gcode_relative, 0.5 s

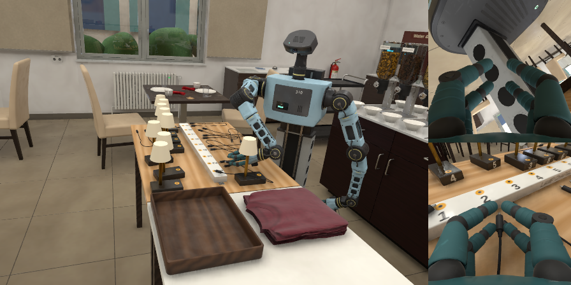R 427 -160 856, 25 -91 -33, -96 -27 0, 4, tips 19 -10 131, 19 10 131, -19 13 132, -19 -13 133. L -26 224 477, -10 -77 -63, 66 -53 53, 17, tips 19 17 131, 19 -17 131, -19 -16 131, -19 17 131. Base. Camera 1684 435 1465, -82 -46 -36, -51 86 7

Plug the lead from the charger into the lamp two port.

T1 G91 G1 X0.0 Y0.0 Z0.0 A0.0 B0.0 C0.0 S3.5
T1 M100 (middle) 0.0 -3.0 -1.5
T1 M100 (ring) 0.0 2.6 -1.0
T2 G91 G1 X0.0 Y0.0 Z0.0 A0.0 B0.0 C0.0 S17.6
